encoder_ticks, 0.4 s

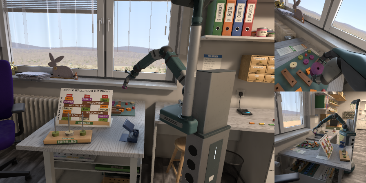R joints -4 40 81 17 34, 769 77 999, 15 34 -93, 92 -39 1, 39, tips 15 18 125, 24 72 125, 6 73 125. Torso joints 614. Base. Camera -644 910 1341, 80 -55 -23, -56 -83 4
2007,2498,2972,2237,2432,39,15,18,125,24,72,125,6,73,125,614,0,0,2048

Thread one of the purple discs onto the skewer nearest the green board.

1936,2383,3069,2259,2434,24,17,36,121,23,63,123,6,66,123,614,0,0,2048
